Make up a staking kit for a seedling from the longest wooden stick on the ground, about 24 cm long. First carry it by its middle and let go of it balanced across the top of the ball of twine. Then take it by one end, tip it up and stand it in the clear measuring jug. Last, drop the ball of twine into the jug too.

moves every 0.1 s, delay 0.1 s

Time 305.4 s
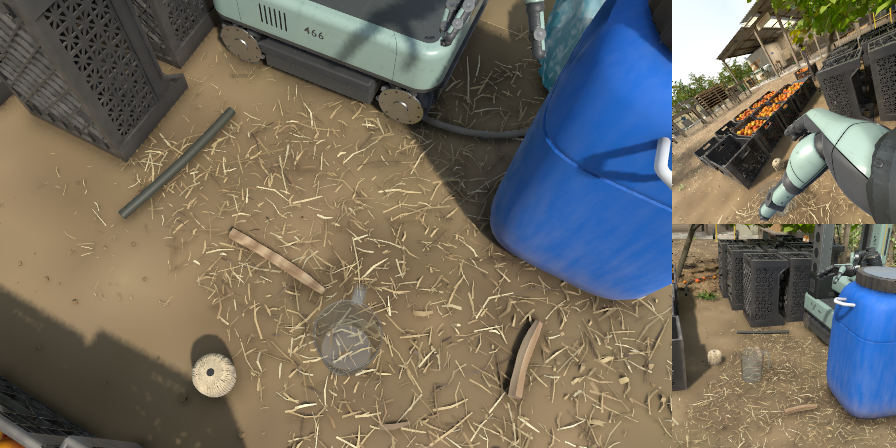C565 R554630379481547414402497520096t515488623i521606624m504606625r487607622e577613439

hold
Rm500498500
Ri498500500m500481499r500489501
Ri496500500m500456485r500458494
Ri495500500m502444462r502436467
Ri496500500m502457456r503447447
Rm502480467r502475456
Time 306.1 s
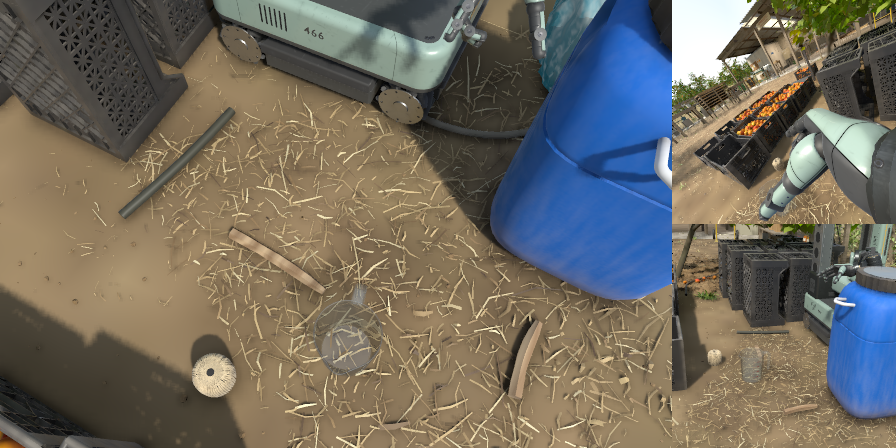C565 R554630379481547414402497520074t515488623i516605624m505549592r489544593e577613439

Rr501495477
Rm500498493r500499493
Rt500502501i500498501m500500495r500500495
R496504497500500502500t500501500i500499500r500501496
R490510492499499504500i500497501
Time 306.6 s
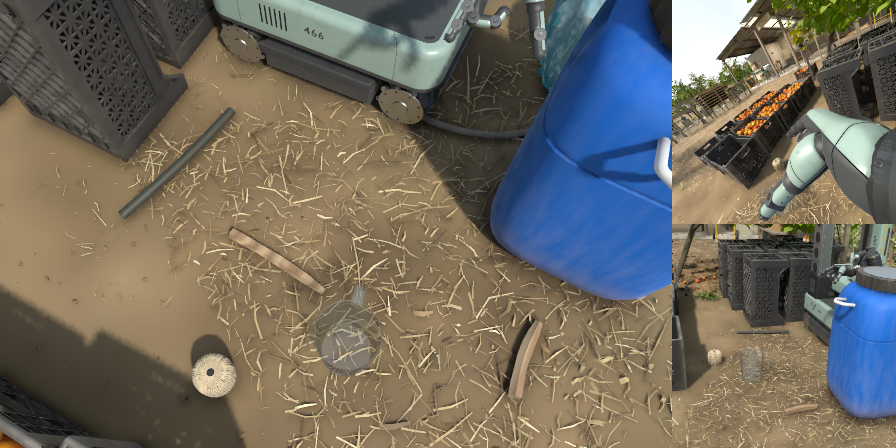C565 R554630379481547414402497520070t515489623i515604624m506543574r490540567e577613439

R479521485499497509500t500503501
R468532477498495513500
R459540472498492517500t500504501i499500500
R454546468498489519500t500509502i500493502m500500499r500500499
R451548467499486520500t500501500i499500500m501500500r500500499
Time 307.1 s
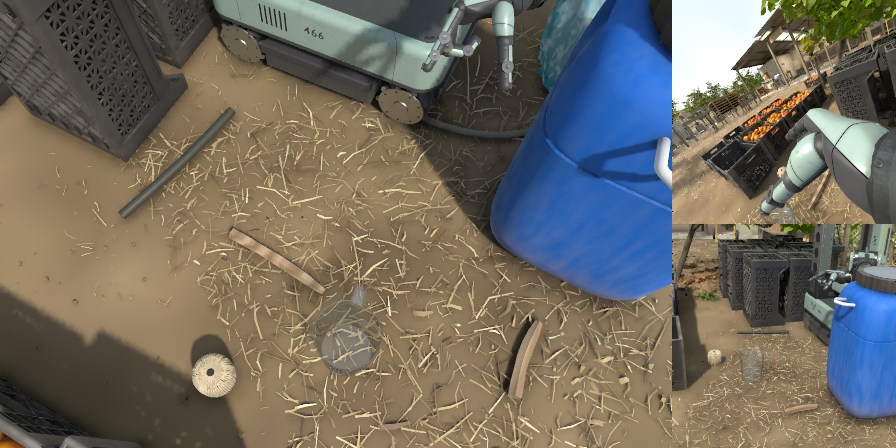C565 R543641371480542411403481513062t515494625i515599626m506544574r490540566e567627435

R450549467501484519500t500502500i500498500r501500500
R448549468503482518500t500501499m500500501r500500501
R447550470506480517500t499503499i500499499
R445551473508479515500t499504500i500497500
R444552477511479513500t500505500i500497500
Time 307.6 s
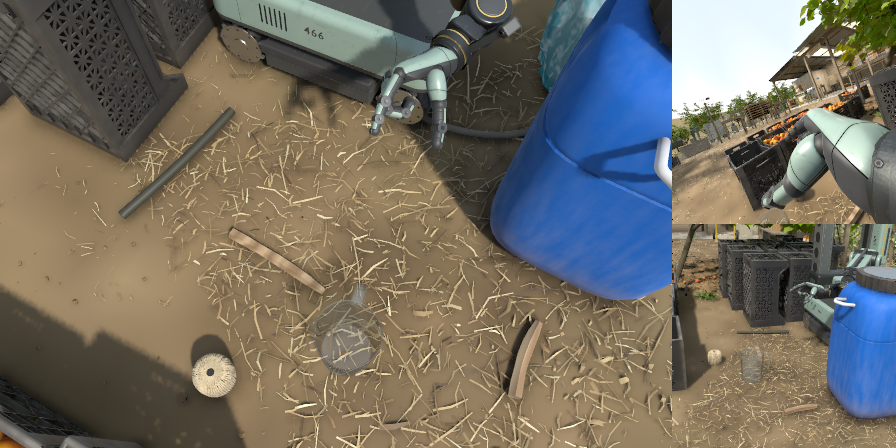C565 R524659358491541409409459490057t515498624i515596626m506544574r490540566e546646432

R443552481513479511500t500506500i500496500
R443552484516479509500i500497500
R443552488518480507500t500504500i500497500
R443552491520481505500t500503500i500496500
R443551495521483504500t500504500
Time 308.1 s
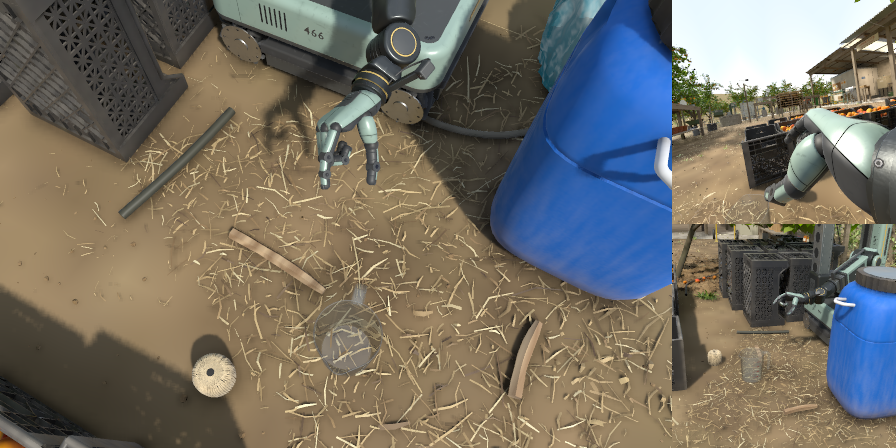C565 R506677352507555417420453462048t515505624i515591626m506544574r490540567e526654430

R444550497522484502500t500504500i500497500
R445549499523485502500t500504500i500497500
R445548501524487500500t500503500i500496500
R446549502525488500500t500504500
R447551503526490499500i500496500
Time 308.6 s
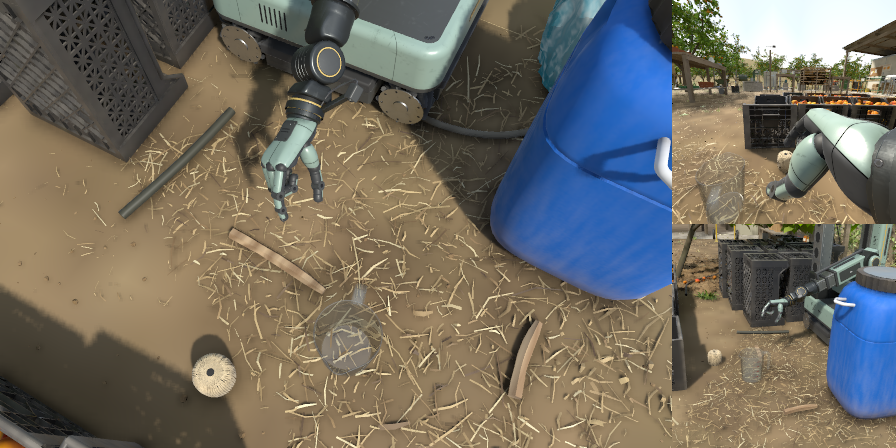C565 R484698352522578441433468433039t515510624i515585626m506544574r490540567e497660423

R450553502526491499500t500504500i500496500
R453555501527491498500i500496500
R460559500526492498500t500503500i500496500
R468564499525493497500t500504500i500495500r500500499
R481568497521494497500t501515498i501485498m500500497r500500497
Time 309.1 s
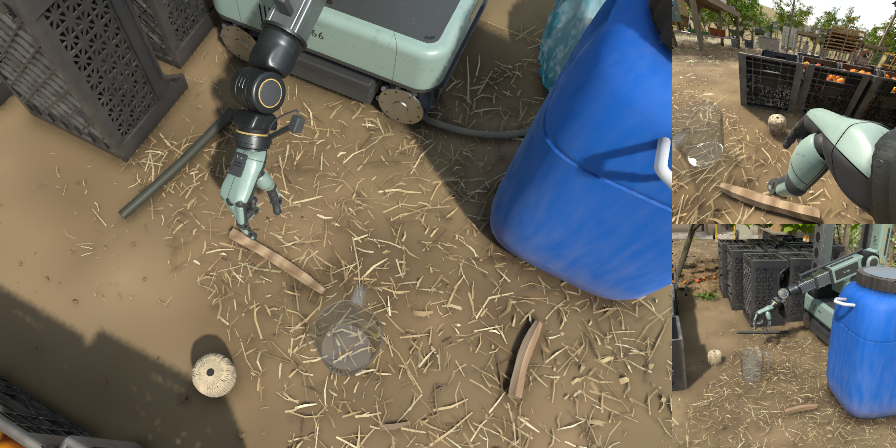C565 R468720353529592473441495419031t515515624i515579626m506544574r490540566e477667412

R493571496517495496500t500499500i500499500m500500499r500500499
R502565496512497496500t500501500i500498500m500500501
R506553497508498497500t499495501i499505501m500500502r500500502
R506536498505499498500t500498500r500500501
R504520499t500499500
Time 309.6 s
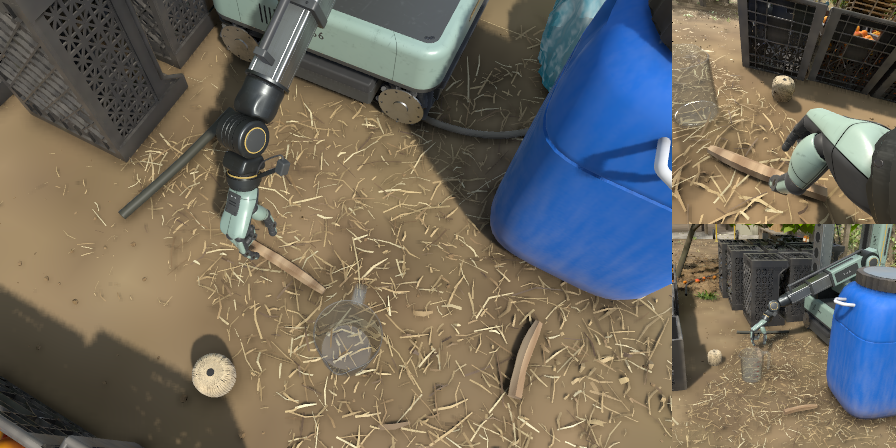C565 R467743353535593490445511417027t515518624i515576626m506543574r490540566e472683403

hold
hold
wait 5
R500498500
hold
hold
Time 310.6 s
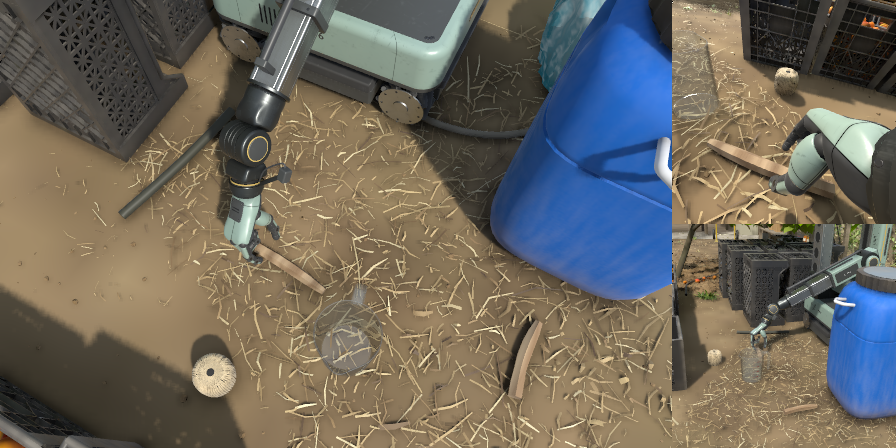C565 R467745352535593491445512417028t515517624i515576626m506543574r490540566e472684402

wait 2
R500501500
R501503499
R502505499
R503506499500499500500
R503507500
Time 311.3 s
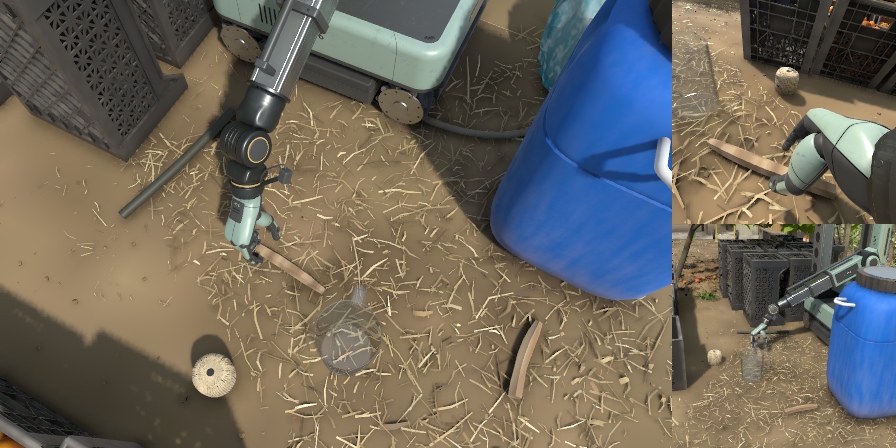C565 R468746352535593491446512417028t515517624i515576626m506543574r490540566e472685402

R503507500
R502508500
R502507500
R501508500
R501507500
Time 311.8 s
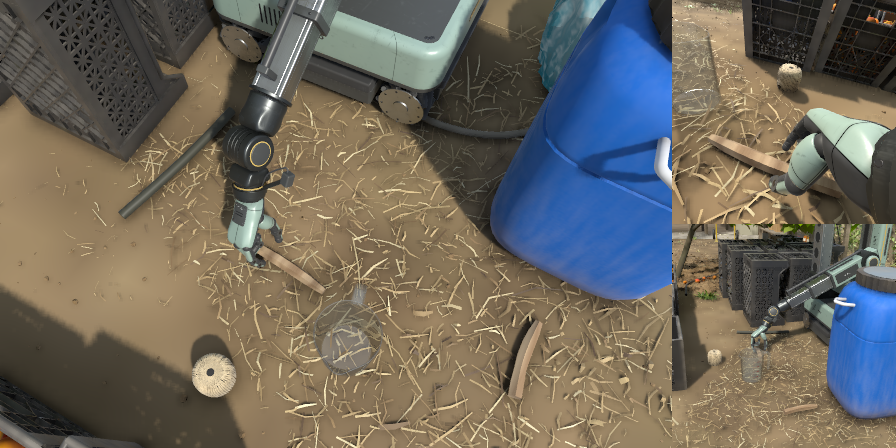C565 R469749352535593491446512417028t515517624i515576626m506543574r490540566e473688402

R500507500
R500506500
R500506500
R500505500
R500505500
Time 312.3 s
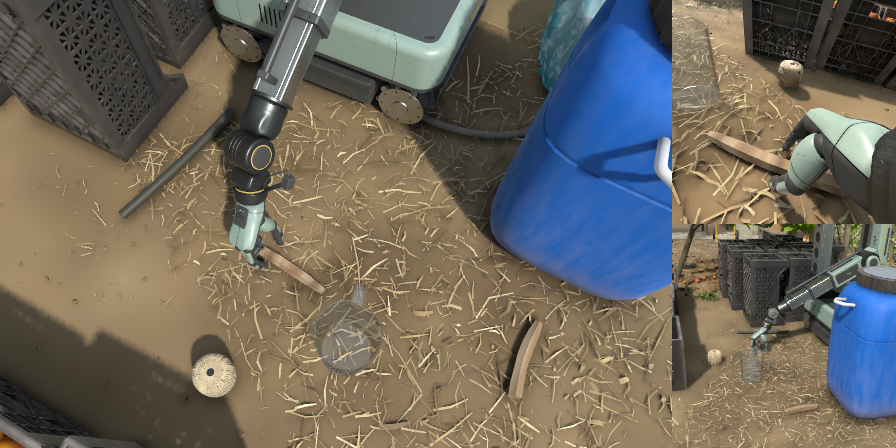C565 R469752352535593491446512417028t515517624i515576626m506543574r490540566e473690401

R500505500
R500505500
R500505500
R500505500
R500505500
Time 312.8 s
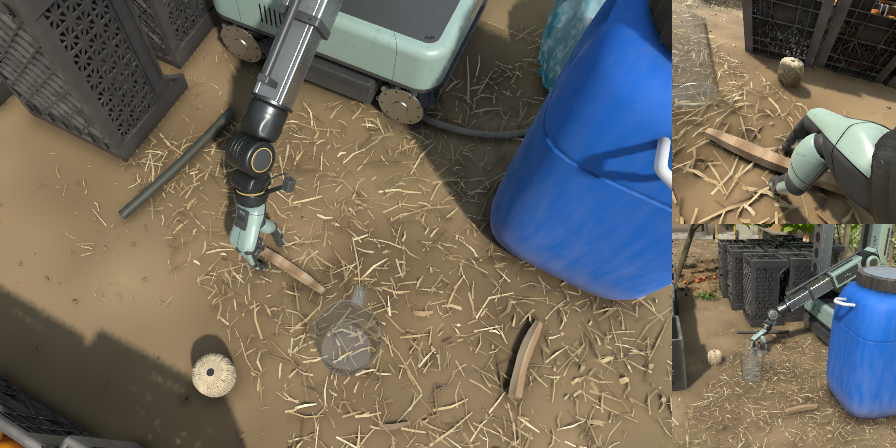C565 R469754352535593491446512417028t515517624i515576626m506543574r490540566e473692401

R500505500
R500505500
R500499500
Ri500501500
hold
Ri499501499
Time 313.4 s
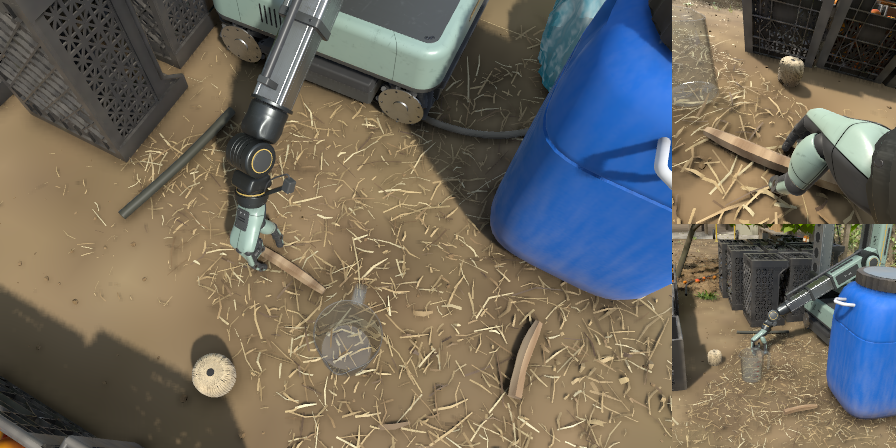C565 R469755352535593491446512417027t515517624i515576626m506543574r490540566e473693401

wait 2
Rt500503500i500498500
Rt501505499i501496500m500500499
R500498501t500501500i500500501m500500499
Rm500501500
Rt500504500i500496500m500500499r500500499
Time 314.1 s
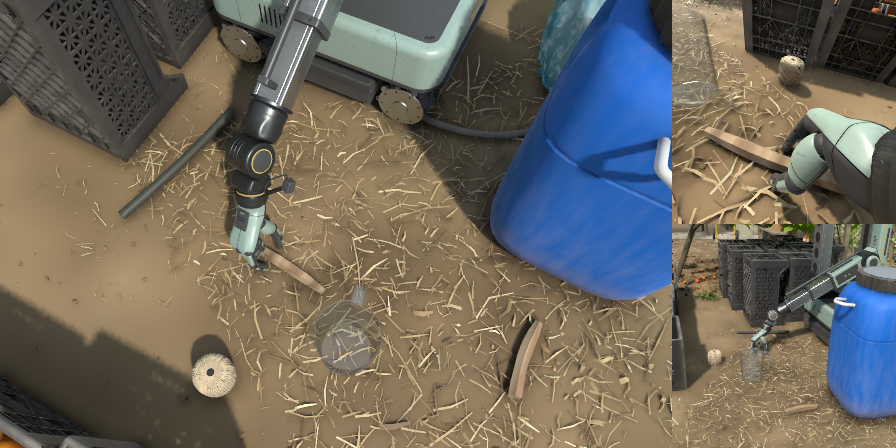C565 R469754352535593491446512417025t515520624i515576626m506544574r490540566e473693401

R500499500t500500501i500498500m500500501r501500500
Rt500503500i500495500r500500501
R500501500t500503499i500495499m500500501r500500499
Rt500501500i500499500r499500500
R500502500t500503500i500497500
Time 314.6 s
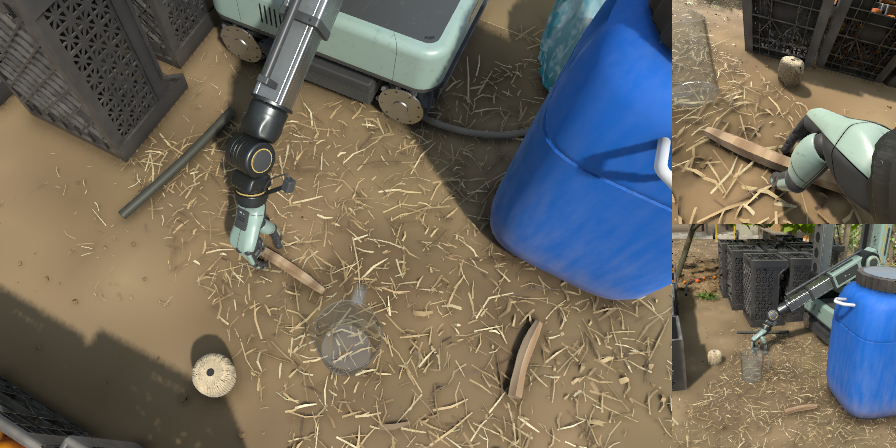C565 R469755352535593491446512417018t515524624i515570625m506543574r490540565e473693401

Rt500502500i500497500
R500501500t500499500i500499500
Rt499500500i500499500
Rt500505499i500494499m500500499r501500499
Rt501512498i501488498m500500497r501500497
Rt502514497i502486497
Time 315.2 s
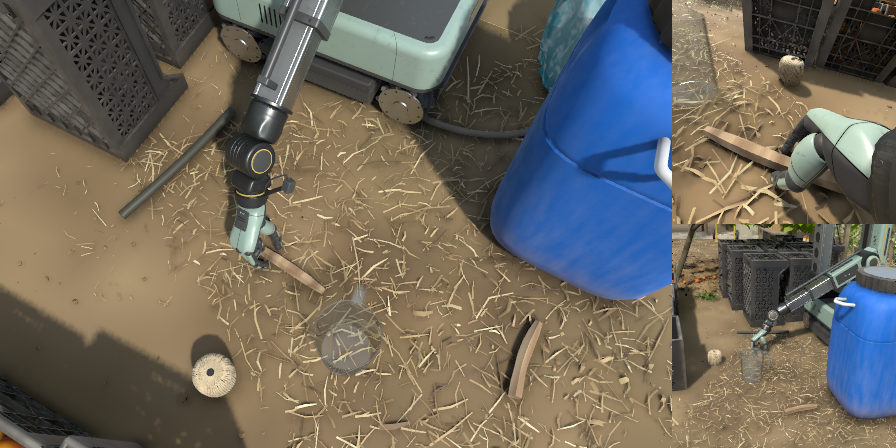C565 R468755352535593491446512417014t515526624i515568625m506543574r490540565e473693401

Rt500497501i500503501m500500501r500500501
Rt500499500i500501500
Rt500504499i500496499m500500501r500500501
R500500500t500510498i500491498m500500497r500500497
Rt500507499i500493499
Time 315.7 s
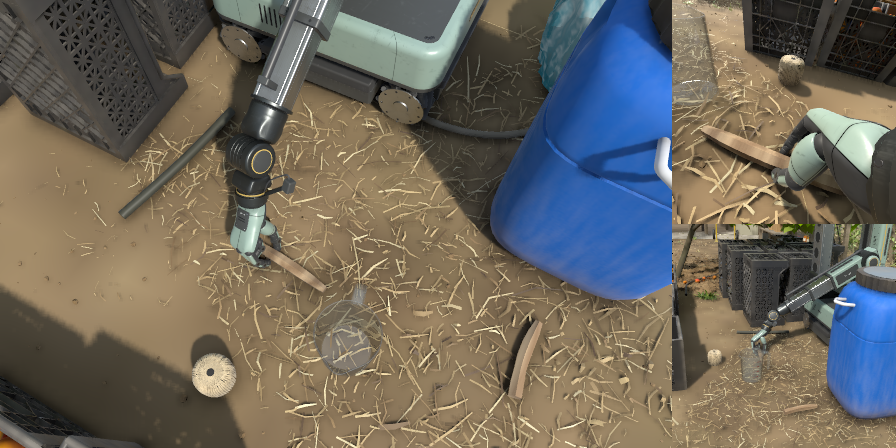C565 R469755352535593491446512417009t516529623i516564625m506543573r490540565e473693401

R500500500i501493499m500500497r500500497
Rt500508498i501492498m500500497r500500497
Rt500510497i501491497m500500497
Rt500511497i501490497m500500497r500500497
Rt501513496i502489496m500500497r500501497
Rm500500497
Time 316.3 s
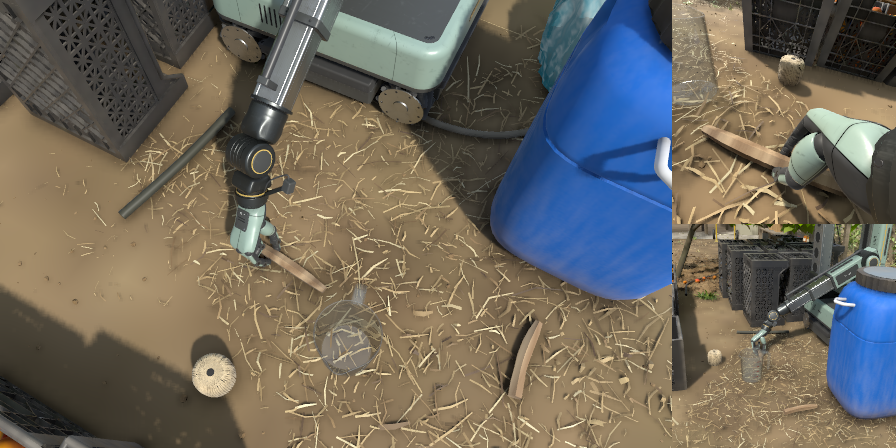C565 R469755352535593491446512417008t515530624i515562625m507543567r490540559e473693401

Rm500500497r500501498
Rm500501498r500501498
R500498500
R500493499
R500485498t500512497m500501499r499501500
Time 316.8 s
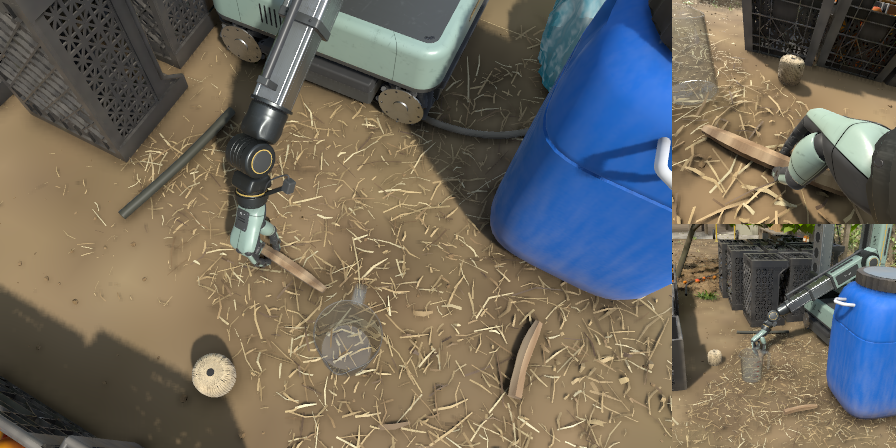C565 R469755352535593491446512417008t516530623i516562624m507544564r490542556e473693401

R499471496
R498453494500501501500
R497438491
R496427488500502500500
R494424483500504500500
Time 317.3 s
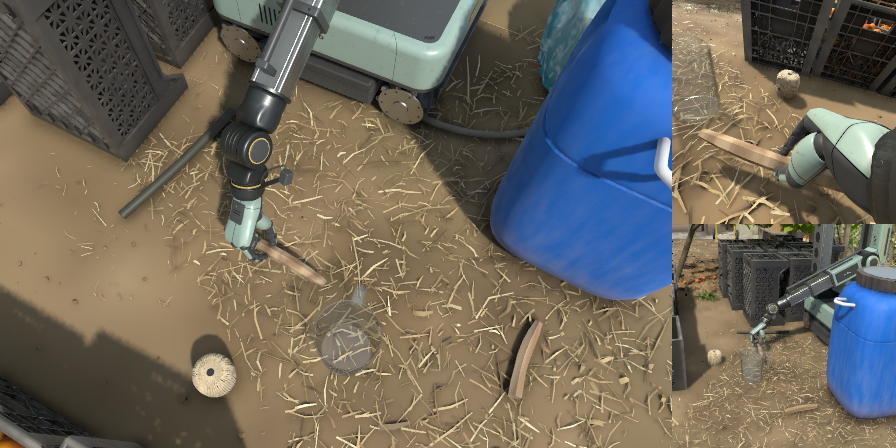C565 R468739350534593491445512417007t515531624i516562624m507545563r489543556e473679400

R490426474500507500500
R486434463500510500500
R481448450500515500500
R478463439500518500500
R475477431500520500500
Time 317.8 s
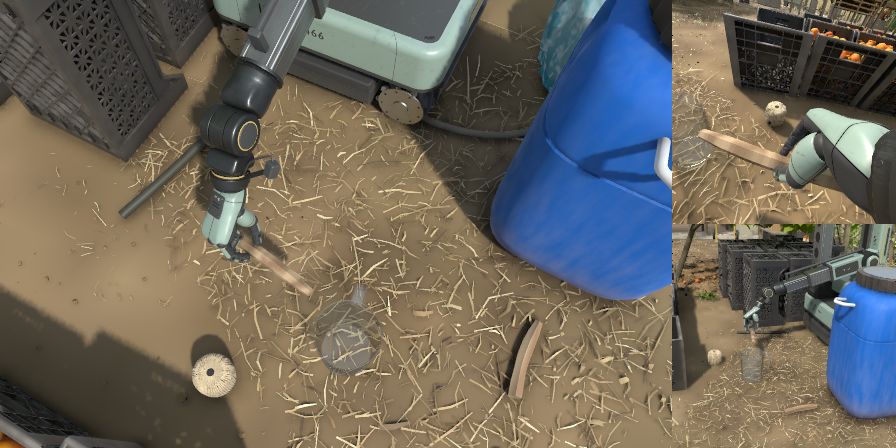C565 R462716336533593487435513425007t515531624i516562624m507545563r489543556e471660388

R473487427500521500500t502512497i501488497
R473495425499521500500
R473501426499521501500
R474508429499520501500
R476515435500518501500
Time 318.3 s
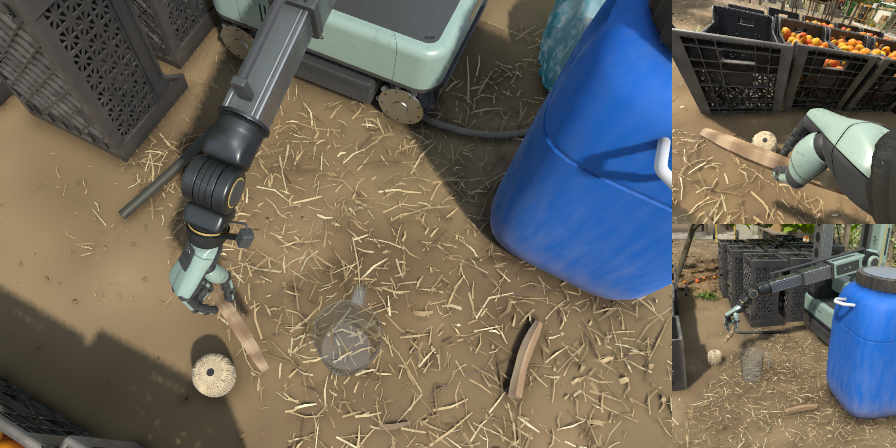C565 R453713311529593479419513443007t515531624i515562625m507545563r489543556e468658366

R480524445500515501500
R484533458500511500500
R490539471499507500500
R494541482499504500500
R497538489
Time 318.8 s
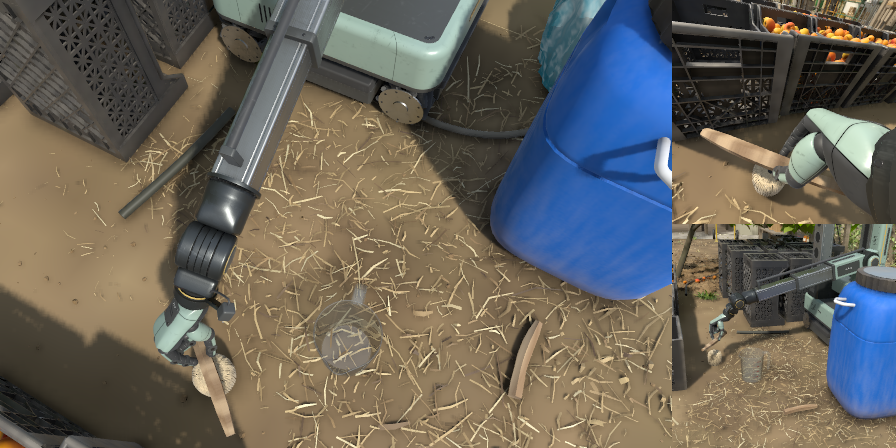C565 R446725292525593474410513458007t515531624i515562625m507545563r489543556e465670343

R498531494
R499520497
hold
hold
R500500500
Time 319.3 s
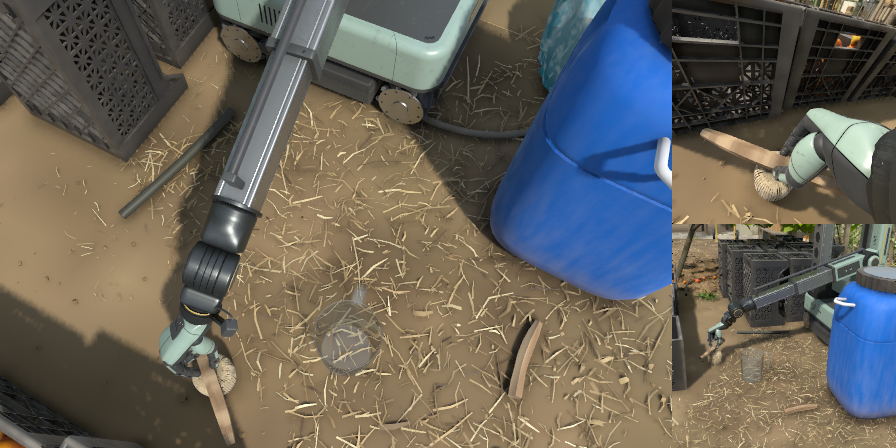C565 R445734290525593474410512458007t515531624i515562625m507545563r489543556e465677341

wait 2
R500499500
R501501500
R501504500
R501505500
R501506500
R501505499
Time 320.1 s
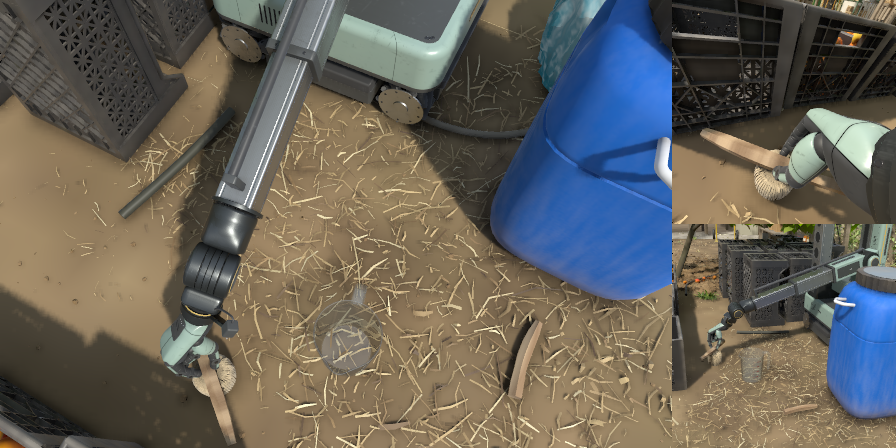C565 R446735290525593474410512458007t515531624i515562625m507545563r489543556e465679341

R501504499
R500503499
R500503500
R500503500
R500504500
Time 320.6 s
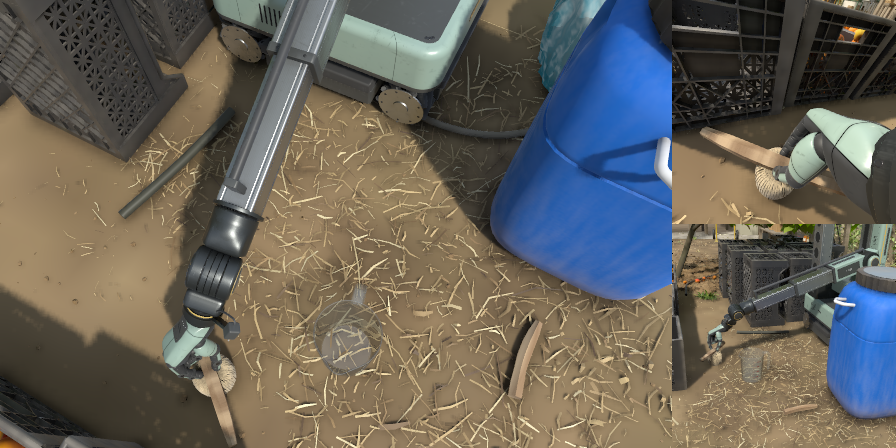C565 R446737290525593474410512458007t515531624i515562625m507545563r489543556e465680341

R500499500
hold
hold
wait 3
Rt500508498i501492498
Rt500502500i500498500
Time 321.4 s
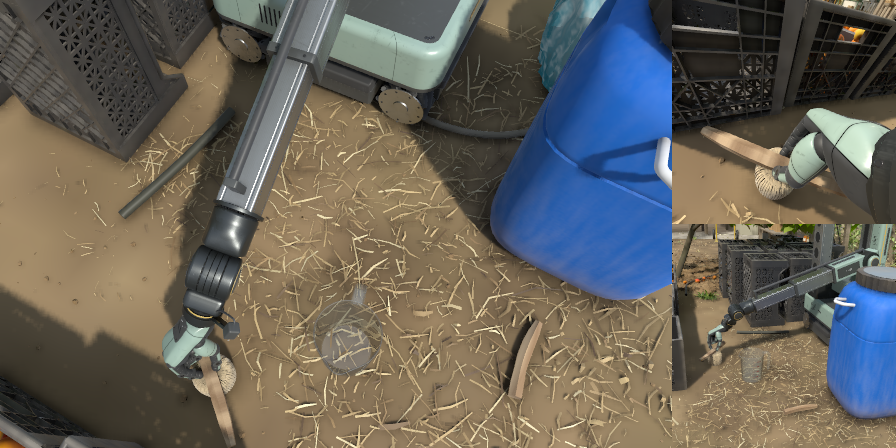C565 R446737290525593474410512458007t516531624i515562625m507545563r489543556e465680341

Rt500499500i500501500
hold
Rt500499500i500501500
Rt500499500i500501500
Rt500496500i500504500
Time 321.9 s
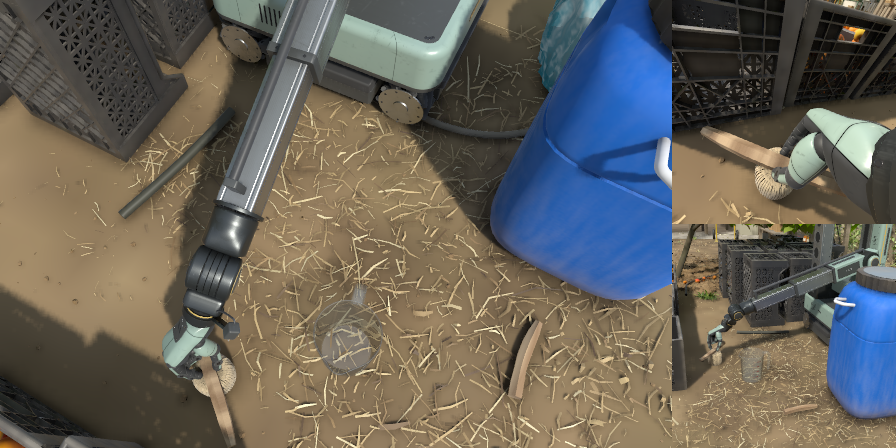C565 R446737290525593474410512458011t516529624i515564625m507545563r489543556e465680341

Rt500492500i500508500m500498503r500499504
Rt500490500i500510500m500498505r501498506
Ri500507500m500499509r501497507
Rm500500506r500499505
Rm500501506r500500504
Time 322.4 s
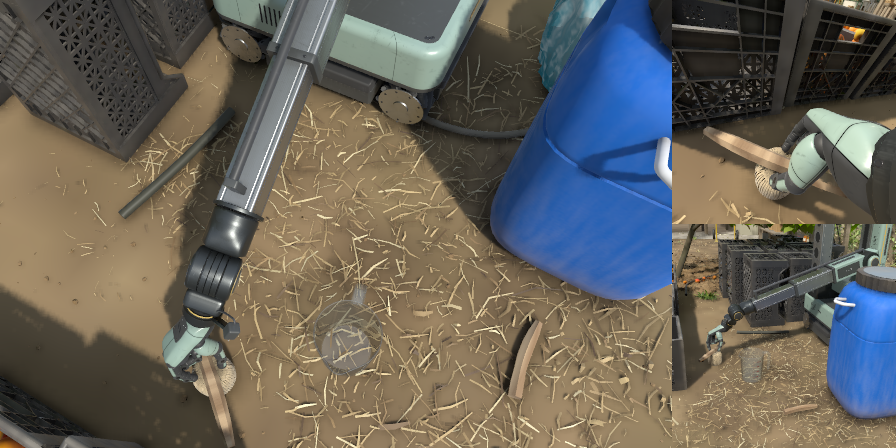C565 R446737290525593474410512458024t515519624i515574625m507543569r490540562e465680341

R500495501500500501500
R500486504499500504500r500500502
R499478510496500509500
R497475522491499518500
R495479534487498526500
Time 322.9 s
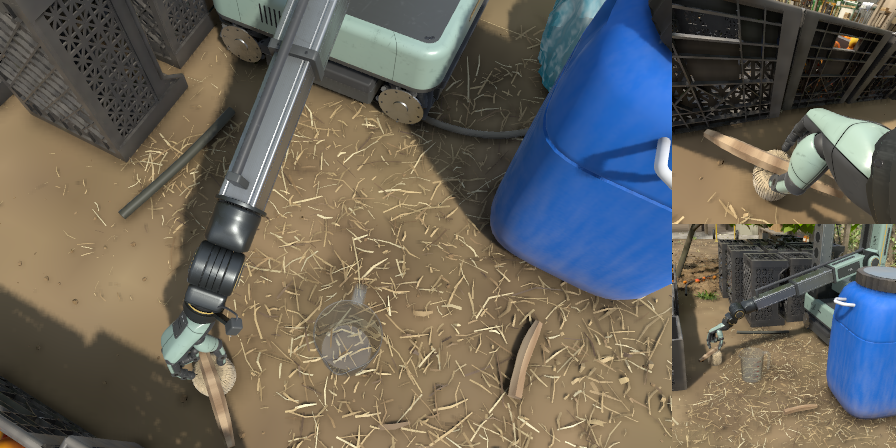C565 R445733292518594471409505458026t515518624i515575625m507544574r490540566e468677344

R495488542485497531500
R495495544484496532500
R497501539486496528500
R498503532488496523500
R500502520492497515500
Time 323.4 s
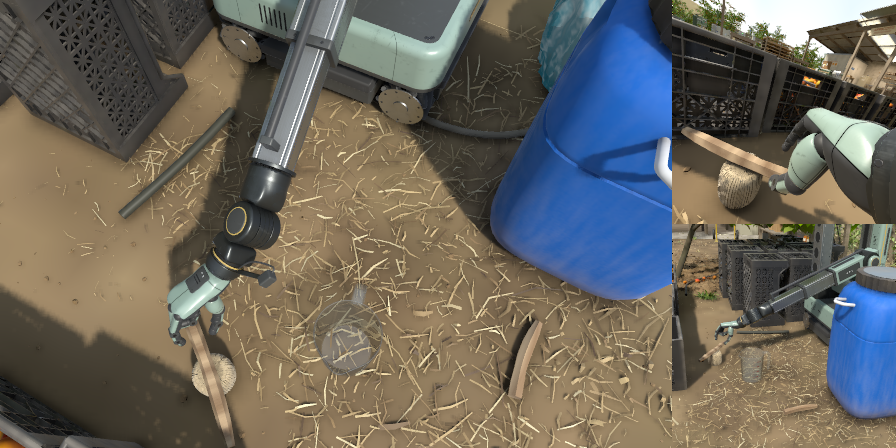C565 R441730307485588454417464458026t515518624i515575625m507544574r490540566e477687366

hold
hold
hold
R500499501
hold
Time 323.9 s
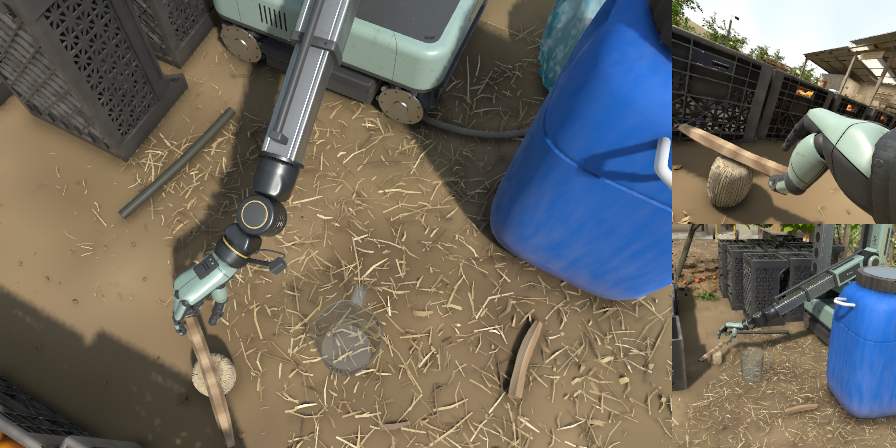C565 R441730309480585450420457458026t515518624i515575625m507544574r490540566e479690370

R500500500
R498506496500501501500
R496514491500502501500
R495520487
R495522486500502500500
R496517489
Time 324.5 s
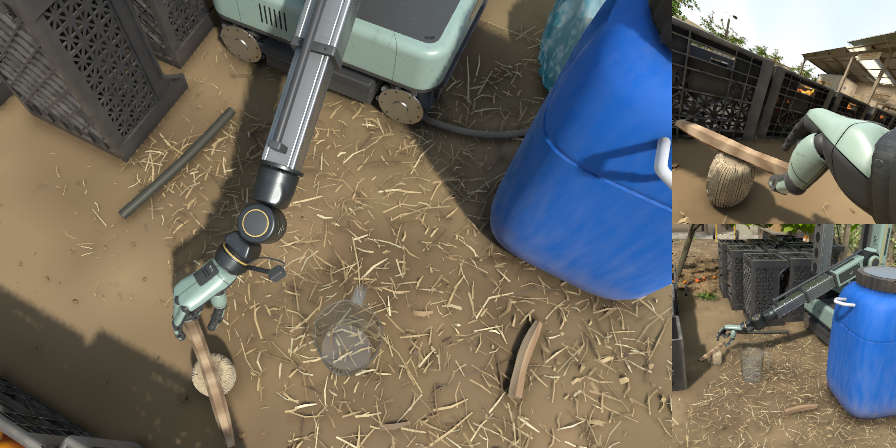C565 R440735306479584451420456459026t515518624i515575625m507544574r490540566e478695367

hold
hold
Rt500501500i500499500
R500500500t500505500i500495500
Rt500508500i500492500
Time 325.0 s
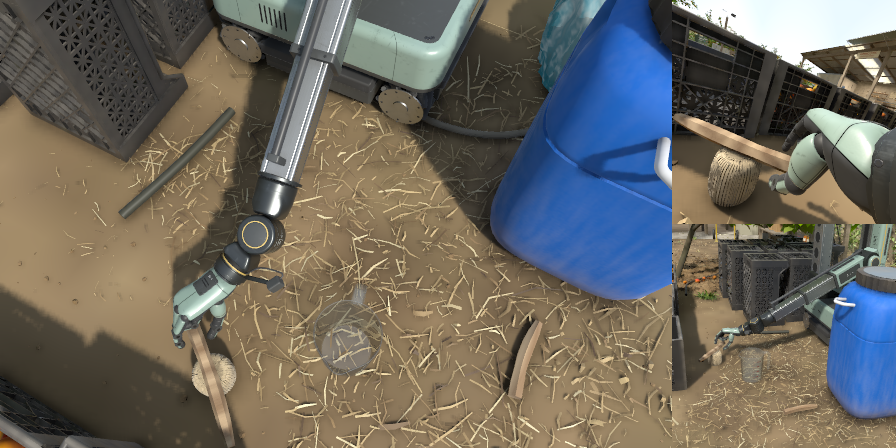C565 R439738305479584451419456460024t516519624i515573625m507544574r490540566e478698365

Rt500511500i500490500
Rt499511500i500489500
Rt500510500i501489500
Rt500502500i500498500
Rt501504498i501493497r500500499
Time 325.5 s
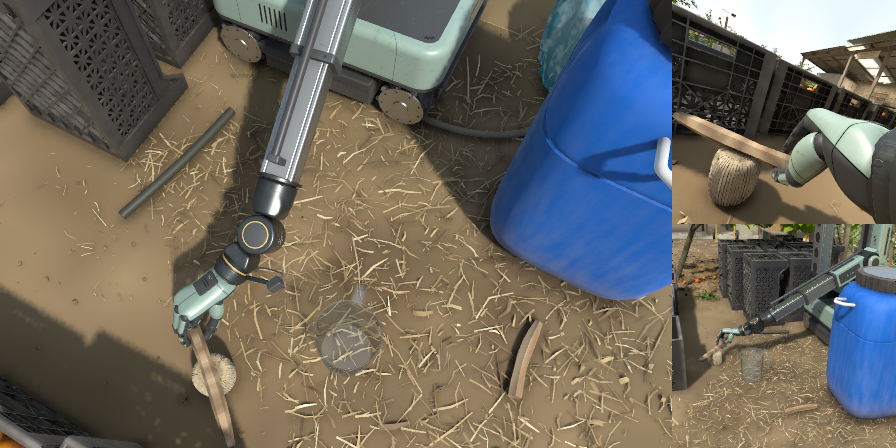C565 R439738305479584451419456460010t515529625i515564627m507544574r490540566e478698365

Rt501511496i502487495m500500497r500500497
Rt502516494i503483493
Ri502485495r500500497
Rt501517495i503484495m500500497r500500497
Rm500500497
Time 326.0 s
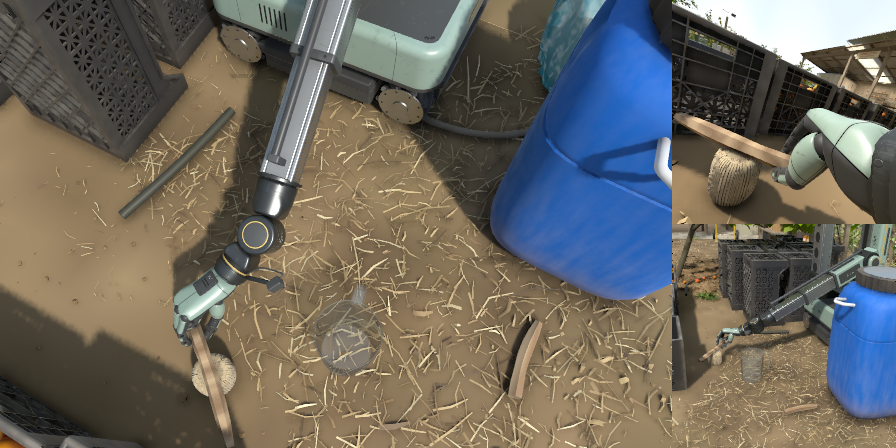C565 R439738305479584451419456460009t516530624i515562625m507544571r490540562e478698365

Rm500500497r500500497
Ri502483494m500500497r500501497
hold
Rm500500497r500501497
R501498500
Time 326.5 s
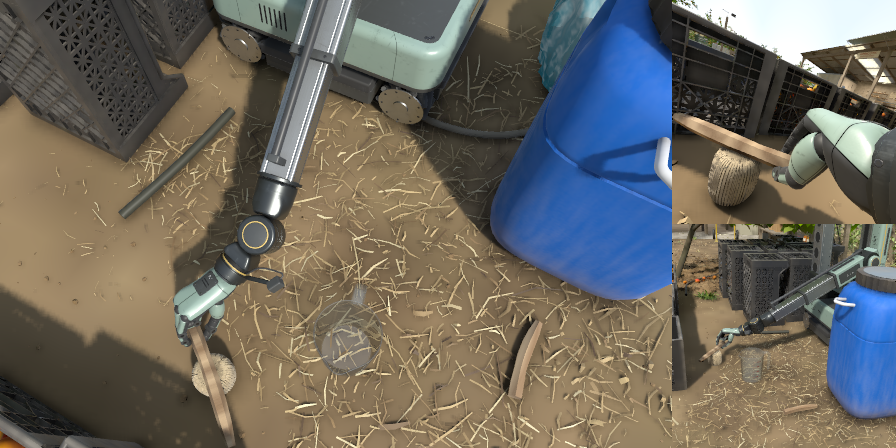C565 R439738305479584451420456460008t515530624i515563625m507544566r490541558e478698365

R504492500m500500497r500501498
R508484499
R512473498501499501500
R516463498503497501500
R518449496508492502500
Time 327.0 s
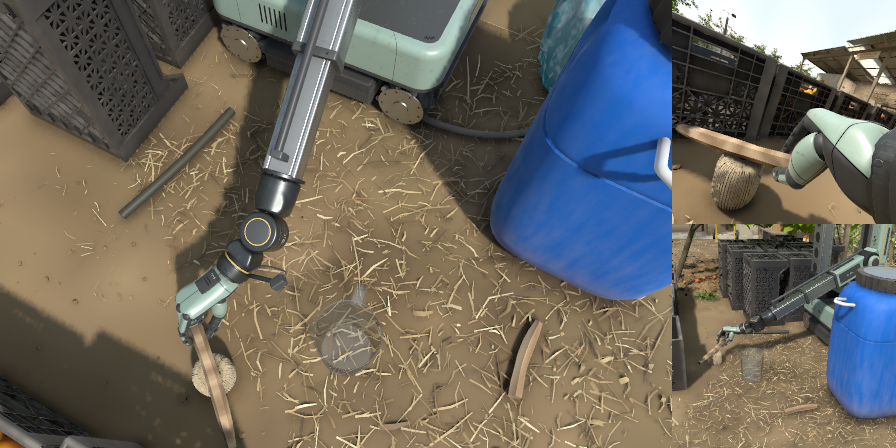C565 R442733304478585452420456459008t515530624i515563625m507544563r490542556e480692365

R519435494513486503500
R521427493518481506500
R525422491521478508500
R531423490523475512500
R537425488524473515500
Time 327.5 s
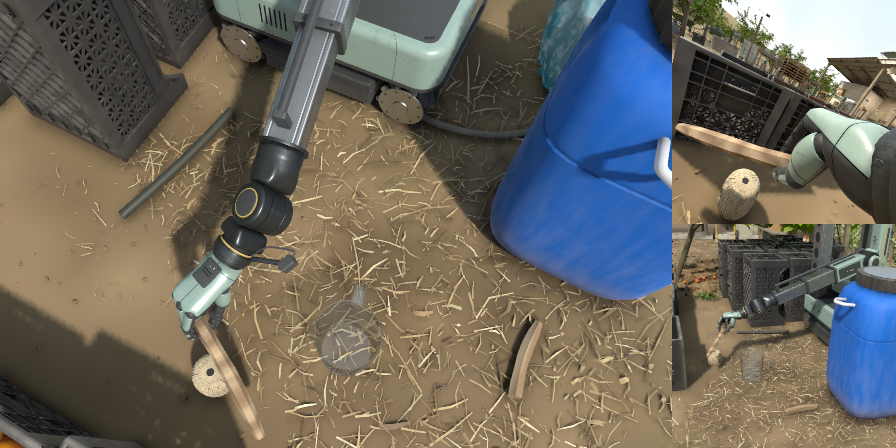C565 R450708302481592467434462435008t515530624i515563625m507544563r490542556e483665363

R542429487524470518500
R546432487524469521500
R548437487524469523500
R551441487524469524500
R553447488523469525500
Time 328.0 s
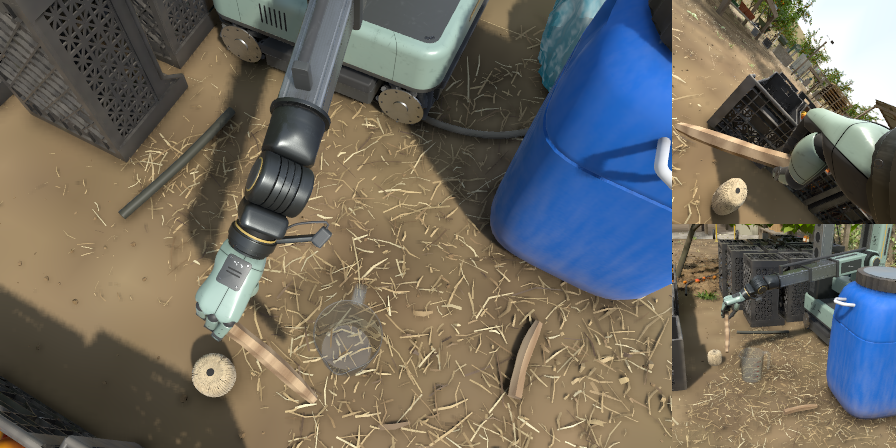C565 R466683298465593486474476407008t515530624i515563625m507544563r490542556e493639357

R556452488521469526500
R560460488519468527500
R562468489516469529500
R566481490513469530500
R567491491510470530500
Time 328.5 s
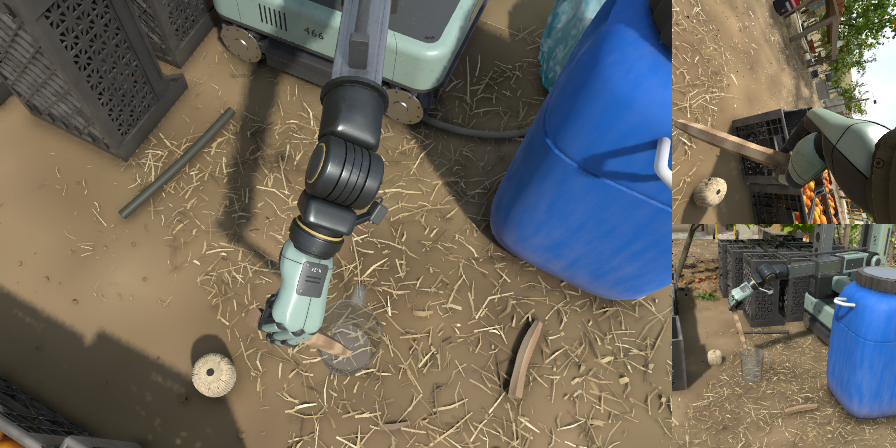C565 R487668294439578488518498402008t515530624i515563625m507544563r490542556e513626352

R560499492507474526500
R548502494504480521500
R531501496502487513500
R517500498
hold
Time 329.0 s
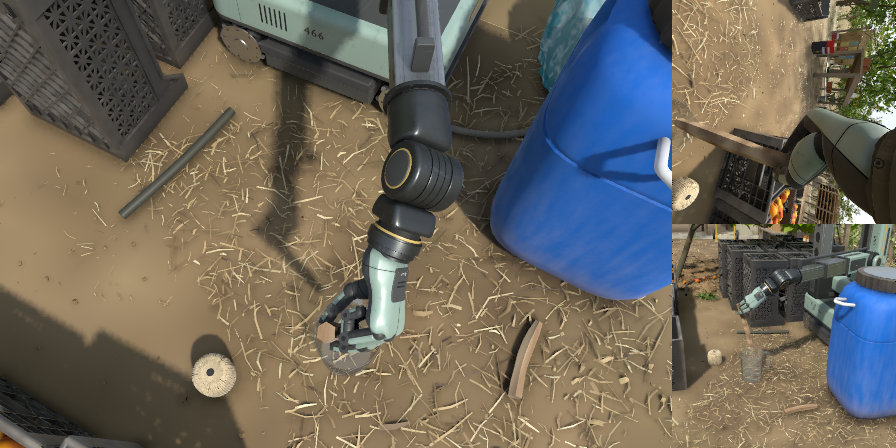C565 R504667291425561474541512410008t515530624i515563625m507544563r490542556e528629353

hold
hold
hold
R501503501499499504500
R502508502497499507500
R503522502496498511500
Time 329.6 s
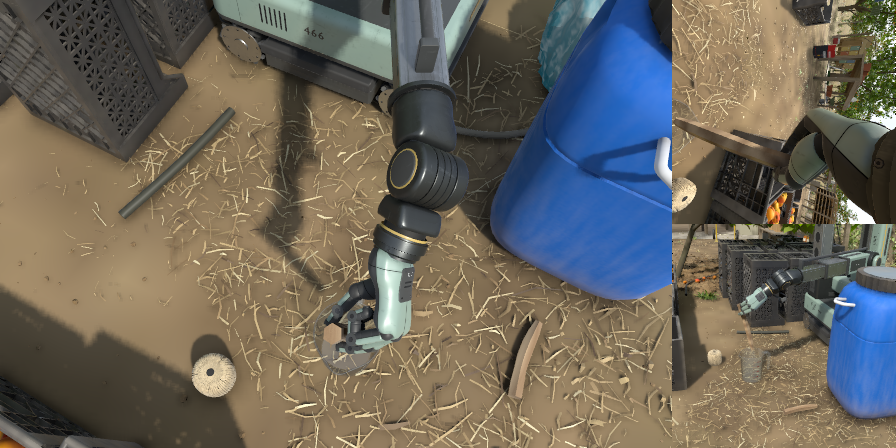C565 R504667291424560473542513410008t515530624i515563625m507544563r490542556e529630353

R504537502495498512500
R503552501496498510500
R503563501
R501569500
R501570500
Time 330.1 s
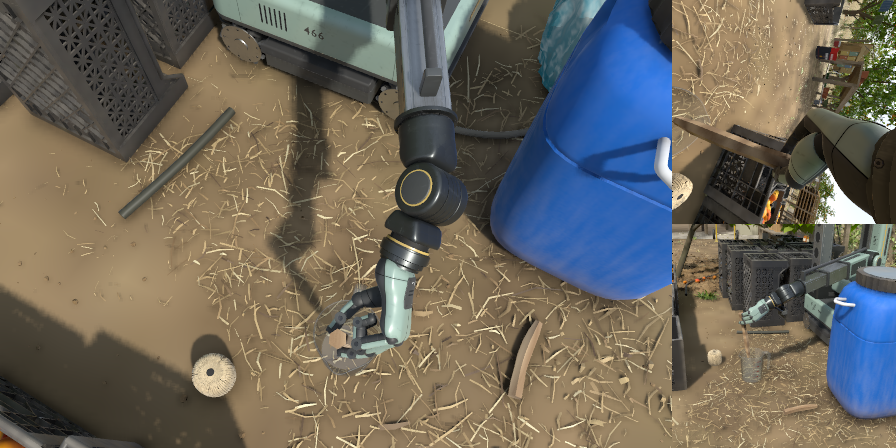C565 R505683291418549469542513410008t515530624i515563625m507544563r490542556e533650355

R500564499
R500555499
R500543499
R499532499t502512497i502487496r500501500
R499521499t501504499i501495499r500501500
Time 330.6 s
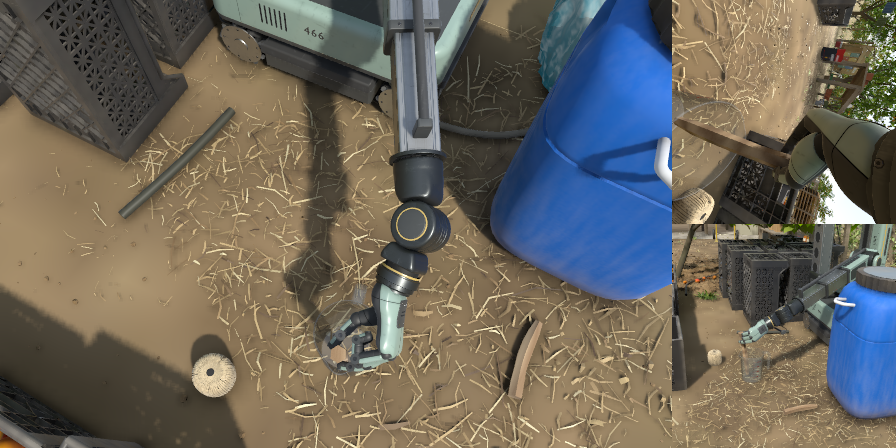C565 R505705291418548469542513410008t515530624i515563625m507544563r490542556e533668354

Rt500499500i500501500r500499500
Rr500499500
Rt500499500i500501500
Ri500501500
Rt500497500i500503500
